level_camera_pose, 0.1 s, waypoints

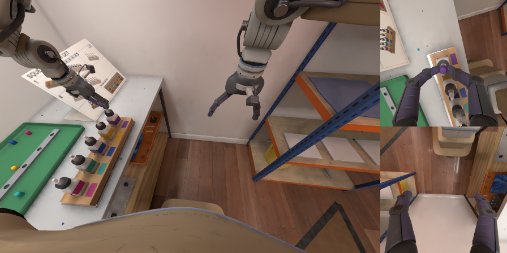R 141 308 288, 0 100 0, -99 0 11, 126, tips 0 -74 146, 0 74 147. L -365 367 399, 9 96 26, 94 0 -33, 11, tips 0 13 145, 0 -14 146. Base. Camera 1377, 0 79 61, 100 0 0
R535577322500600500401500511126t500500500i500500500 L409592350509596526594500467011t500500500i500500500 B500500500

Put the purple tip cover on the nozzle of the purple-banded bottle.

L409593350509596526595500467000t500491496i500514495
